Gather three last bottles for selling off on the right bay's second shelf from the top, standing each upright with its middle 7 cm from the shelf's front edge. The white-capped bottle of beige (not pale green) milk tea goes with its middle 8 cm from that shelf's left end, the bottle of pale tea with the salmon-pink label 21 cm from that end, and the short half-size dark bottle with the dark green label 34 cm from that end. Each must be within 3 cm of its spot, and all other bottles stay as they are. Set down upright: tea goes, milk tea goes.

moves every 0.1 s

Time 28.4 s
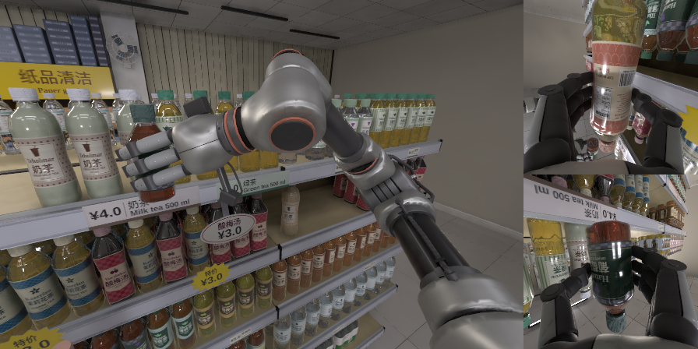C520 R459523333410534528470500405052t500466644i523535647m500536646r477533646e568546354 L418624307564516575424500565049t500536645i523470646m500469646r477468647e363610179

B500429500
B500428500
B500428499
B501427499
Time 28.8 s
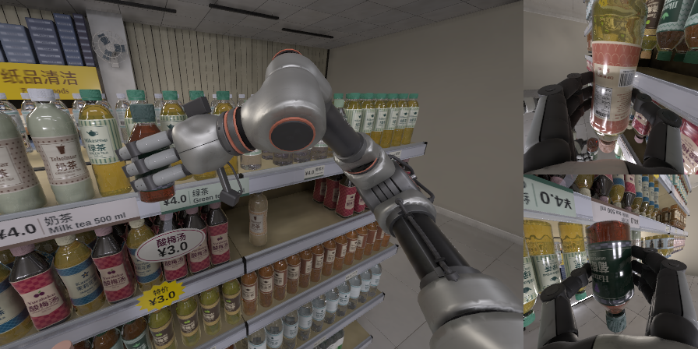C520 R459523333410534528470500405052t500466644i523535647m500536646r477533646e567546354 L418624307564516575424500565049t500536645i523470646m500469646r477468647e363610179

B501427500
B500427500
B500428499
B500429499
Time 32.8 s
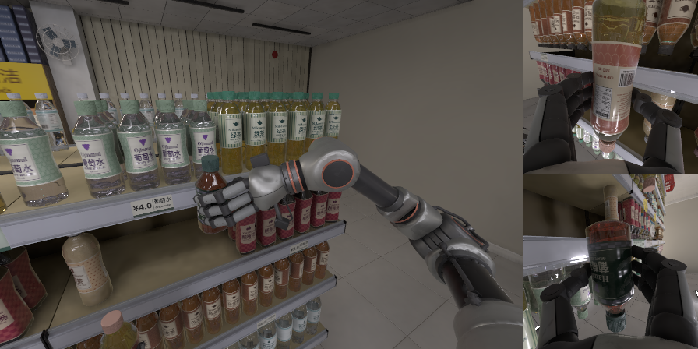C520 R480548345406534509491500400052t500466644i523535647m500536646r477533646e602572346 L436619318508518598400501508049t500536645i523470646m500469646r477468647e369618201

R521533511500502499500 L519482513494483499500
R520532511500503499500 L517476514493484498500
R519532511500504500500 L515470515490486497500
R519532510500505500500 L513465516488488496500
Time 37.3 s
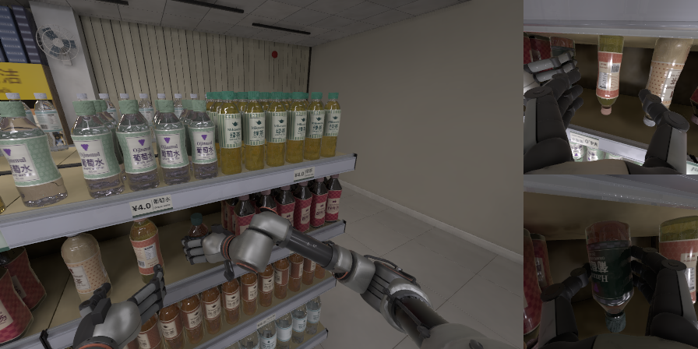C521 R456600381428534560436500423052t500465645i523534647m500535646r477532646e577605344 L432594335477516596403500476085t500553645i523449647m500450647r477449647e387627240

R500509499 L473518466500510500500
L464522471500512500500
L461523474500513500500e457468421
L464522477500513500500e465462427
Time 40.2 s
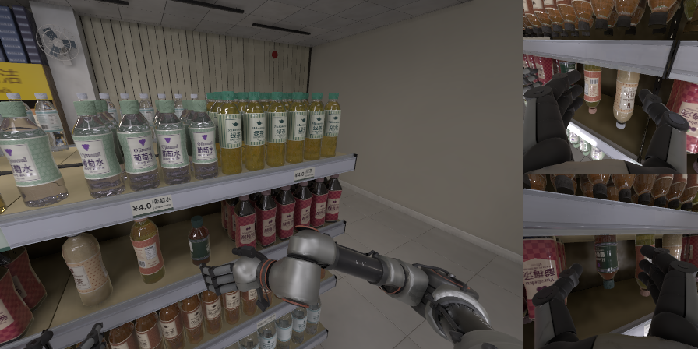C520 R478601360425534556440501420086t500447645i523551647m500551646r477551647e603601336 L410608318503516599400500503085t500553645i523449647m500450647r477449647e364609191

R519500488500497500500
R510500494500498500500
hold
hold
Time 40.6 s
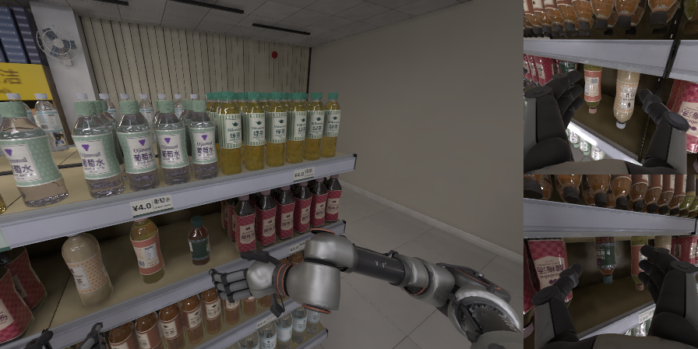C520 R484600357423534554443501418086t500447645i523551647m500551646r477551647e611597333 L410608318502516599400500502085t500553645i523449647m500450647r477449647e363609191

hold
R500500500
hold
hold
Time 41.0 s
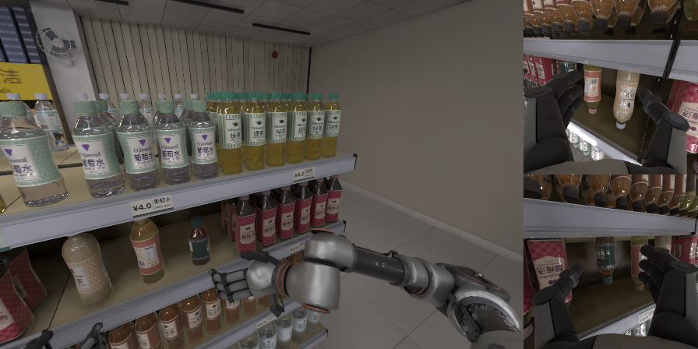C520 R484600357423534554443501418086t500447645i523551647m500551646r477551647e611597333 L410608318502516599400500502085t500553645i523449647m500450647r477449647e363609191

hold
hold
hold
hold
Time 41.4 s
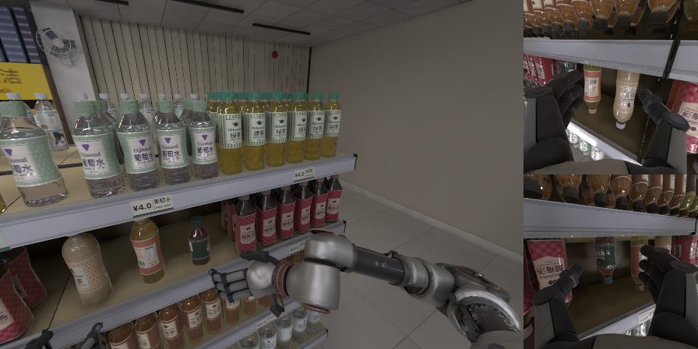C520 R484601357423534554443501418086t500447645i523551647m500551646r477551647e611597333 L410608318502516599400500502085t500553645i523449647m500450647r477449647e364609191

hold
hold
hold
hold
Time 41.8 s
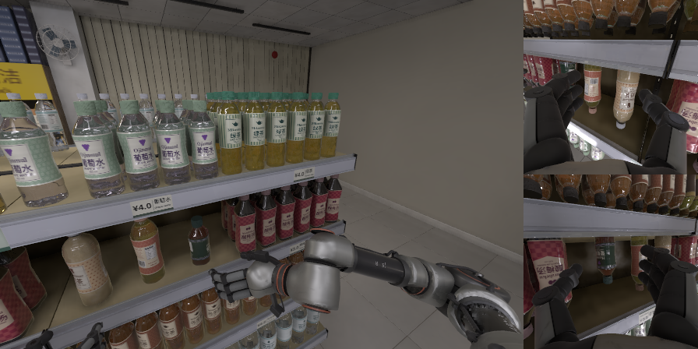C520 R484600357423534554443501418086t500447645i523551647m500551646r477551647e611597333 L410608318502516599400500502085t500553645i523449647m500450647r477449647e364609191

done
